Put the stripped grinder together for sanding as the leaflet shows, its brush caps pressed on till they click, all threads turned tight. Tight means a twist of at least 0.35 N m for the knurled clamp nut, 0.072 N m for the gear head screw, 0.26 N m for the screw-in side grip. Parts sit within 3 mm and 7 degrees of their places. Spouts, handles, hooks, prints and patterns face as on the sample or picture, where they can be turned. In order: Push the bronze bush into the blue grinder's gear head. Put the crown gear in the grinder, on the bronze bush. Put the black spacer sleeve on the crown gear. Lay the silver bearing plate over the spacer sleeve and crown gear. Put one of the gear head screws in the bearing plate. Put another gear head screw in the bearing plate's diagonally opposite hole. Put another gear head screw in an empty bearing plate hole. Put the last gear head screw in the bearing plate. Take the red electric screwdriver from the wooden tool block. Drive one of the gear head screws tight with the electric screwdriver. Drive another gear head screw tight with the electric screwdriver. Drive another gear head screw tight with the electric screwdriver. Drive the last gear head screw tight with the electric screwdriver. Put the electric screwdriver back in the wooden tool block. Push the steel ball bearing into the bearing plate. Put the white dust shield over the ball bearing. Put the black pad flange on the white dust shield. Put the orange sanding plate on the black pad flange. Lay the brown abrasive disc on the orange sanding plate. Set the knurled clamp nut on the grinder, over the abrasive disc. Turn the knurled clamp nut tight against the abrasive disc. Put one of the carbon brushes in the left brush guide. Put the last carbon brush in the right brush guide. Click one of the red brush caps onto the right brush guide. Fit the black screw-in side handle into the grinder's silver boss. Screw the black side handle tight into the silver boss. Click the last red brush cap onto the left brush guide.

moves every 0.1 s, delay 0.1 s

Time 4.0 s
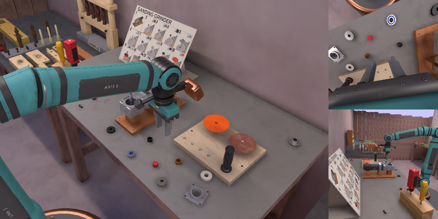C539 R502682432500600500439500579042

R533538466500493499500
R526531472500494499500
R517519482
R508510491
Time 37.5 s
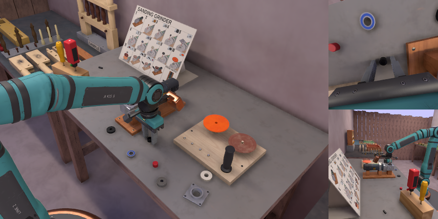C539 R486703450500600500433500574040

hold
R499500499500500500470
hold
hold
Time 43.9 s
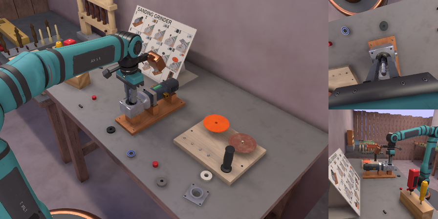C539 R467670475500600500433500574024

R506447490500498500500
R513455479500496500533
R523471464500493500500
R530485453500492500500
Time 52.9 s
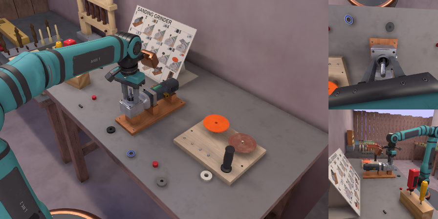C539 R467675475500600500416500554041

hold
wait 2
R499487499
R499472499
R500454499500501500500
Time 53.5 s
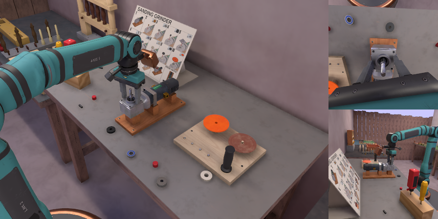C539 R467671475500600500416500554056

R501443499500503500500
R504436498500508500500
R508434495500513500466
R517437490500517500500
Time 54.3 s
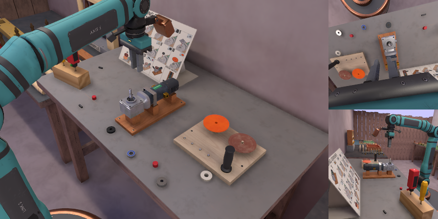C539 R479634469500600501435499576022

R557502469499520499500
R556517469499520499500
R554529471499519499500
R549539473499519500500
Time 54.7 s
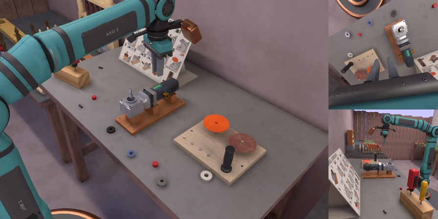C539 R496636460500600501452499588022

R545546475500519499500
R538553478500519499500
R533558481500520499500
R527562485499520499500
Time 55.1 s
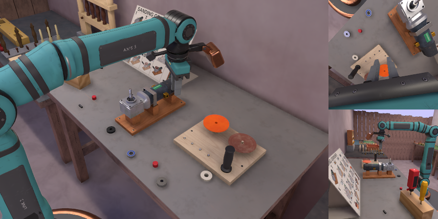C539 R511651452500600501473499596022

R522565487499520499500
R515566490500519499500
R510567493500518500500
R505567496500513500500
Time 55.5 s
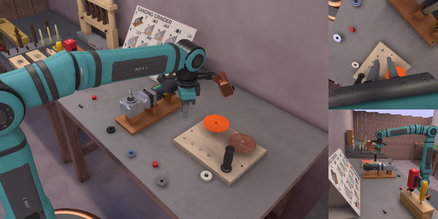C539 R518676448500600500498500600022

R502566498500508500500
R500557499
R499546499
R499528499
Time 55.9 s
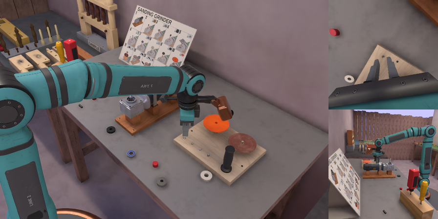C539 R519694448499600500505500600022

hold
R499503500500500499500
hold
R499500500
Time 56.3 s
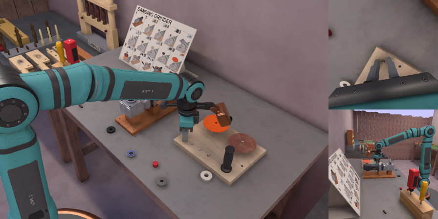C539 R519699448500600500505500600022

hold
R499500499500500500478
hold
hold
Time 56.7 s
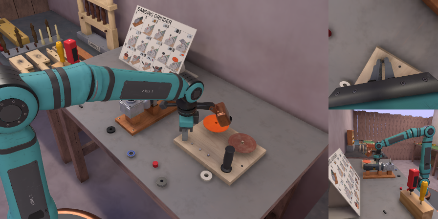C539 R519699448500600500505500600008

hold
R499493500
R499482500
R493469503
R483459507
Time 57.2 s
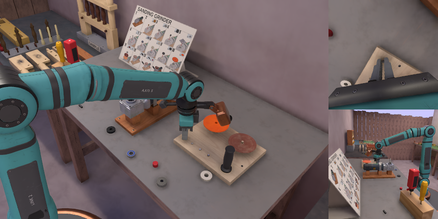C539 R519696448500600500505500600008

R471453512
R462449516
R457447519
R453448520
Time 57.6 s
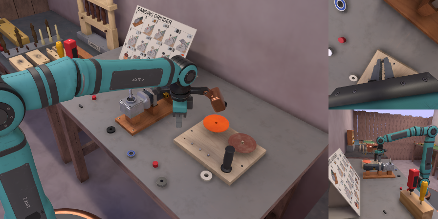C539 R511683451501600500505500600008

R451449521
R450451522
R448453523
R446456524
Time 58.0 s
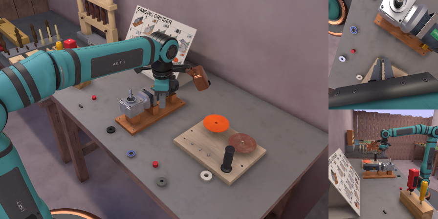C539 R496665458501600500505500600008

R443460525
R441466526
R441479526
R443497524
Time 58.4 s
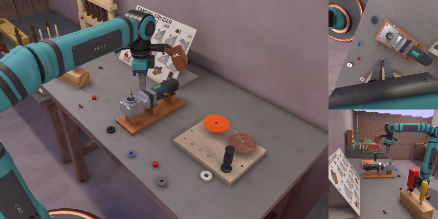C539 R478652467501600500505500600008

R451520521
R463543516
R476555510
R487554505
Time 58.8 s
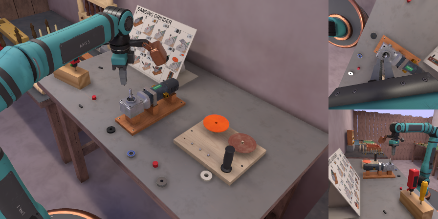C539 R461655474501600500505500600008

R494540502
R498523500
hold
hold
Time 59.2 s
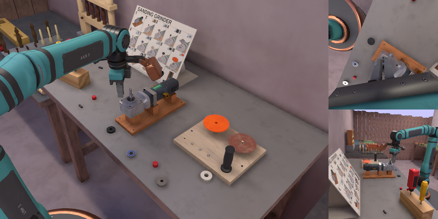C539 R458670476500600500505500600008

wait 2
R499501500
R499503500
R499506500
R499507500
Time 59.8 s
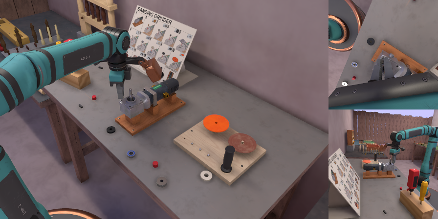C539 R458671476500600500505500600008

R499507499
R499507499
R499507499
hold
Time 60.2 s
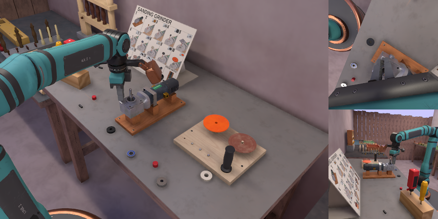C539 R458673476500600500505500600008

hold
R499500499
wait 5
R499500499500500500512
hold
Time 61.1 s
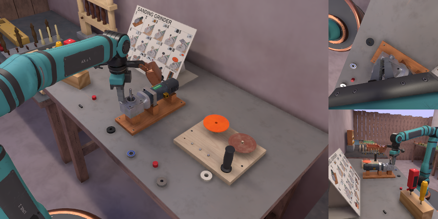C539 R458674476500600500505500600009

hold
hold
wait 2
R499487500
R499473500
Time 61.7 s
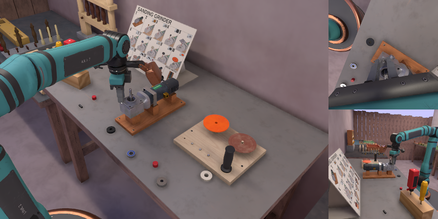C539 R458673476500600500505500600020

R500461499
R502458498
R513462492
R526469485500500500503
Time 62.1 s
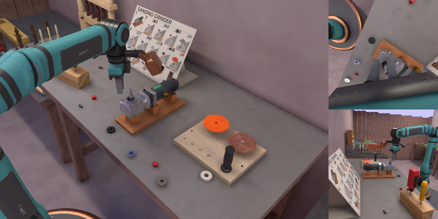C539 R458662475500600500505500600020

R541477478
R552484473
R558490470
R560495468
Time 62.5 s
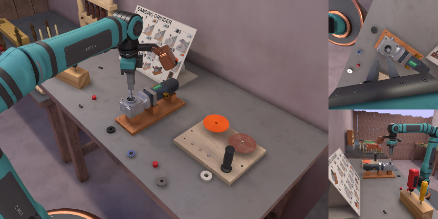C539 R472654468500600501505499600023

R560500468
R560504468
R559510468
R559515468
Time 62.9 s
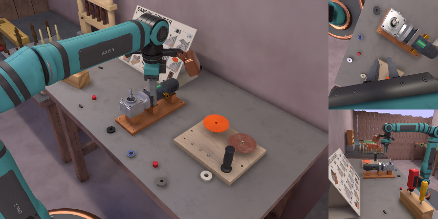C539 R494654457500600501505499600023

R557522469
R555528471
R550537473
R545544476
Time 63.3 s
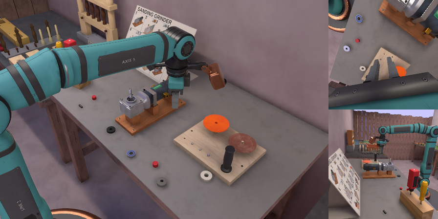C539 R513663447500600501505499600023

R537553480
R529559484
R519563489
R511564493
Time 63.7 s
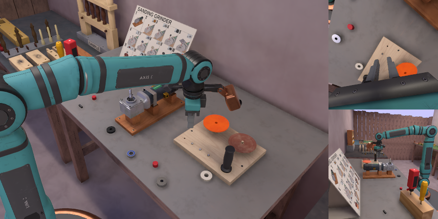C539 R523679442500600500505500600023

R505557496
R501546498
R500528499500500500500
hold
